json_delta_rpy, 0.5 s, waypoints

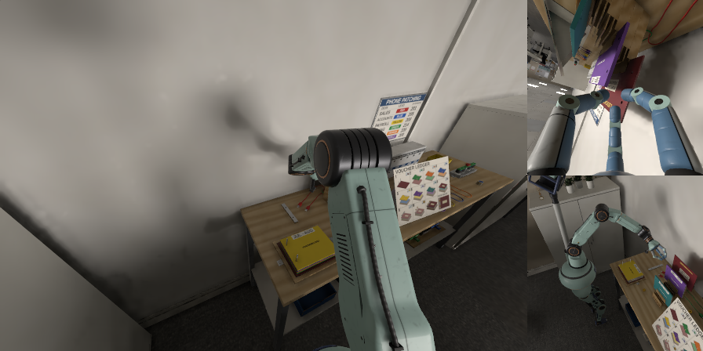R 575 -386 271, 23 -84 -49, 97 19 12, 21, tips 0 -18 146, 16 10 147, -16 9 146. Base. Camera 49 174 738, 75 -33 -57, -40 -91 0

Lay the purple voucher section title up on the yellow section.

{"arm": {"position": {"x": 1.8, "y": -71.0, "z": -29.4}, "rotation": {"roll": -0.2, "pitch": 0.0, "yaw": 0.3}, "thumb": {"thumb_x": 0.0, "thumb_y": -0.1, "thumb_z": 0.0}, "index": {"index_x": -0.5, "index_y": -0.8, "index_z": -0.7}, "middle": {"middle_x": 0.6, "middle_y": -0.3, "middle_z": -0.3}}, "base": {"forward": 0.1, "left": 0.0, "turn_left": 0.0}}
